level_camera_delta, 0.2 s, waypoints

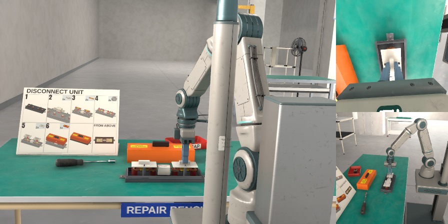R 77 418 1312, 0 100 0, 9 0 -100, 11. Base. Camera 1339, 1 18 98, 100 -4 0

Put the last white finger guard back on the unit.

R500501500500500500510 B500500500
